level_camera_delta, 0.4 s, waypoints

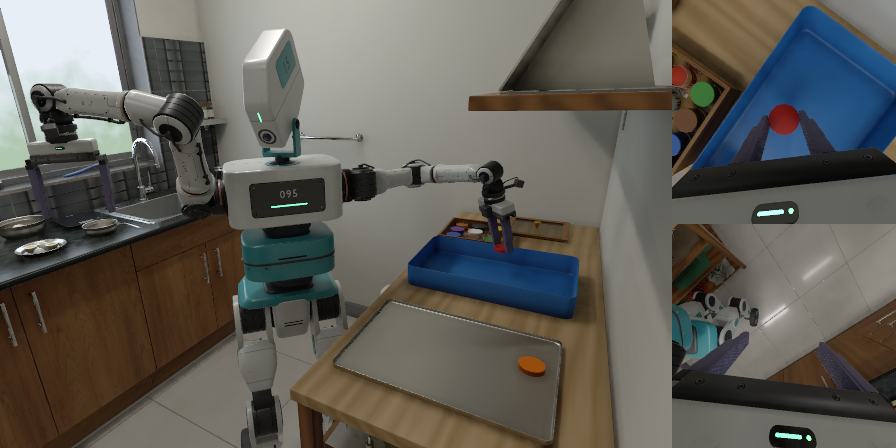R -630 255 921, 0 100 0, -97 0 -26, 128. L 535 505 1218, 27 96 5, 23 -1 -97, 55. Base. Camera 614, -1 32 95, 100 3 0

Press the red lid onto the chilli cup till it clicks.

R500500500 L540499641501493499491 B500500500
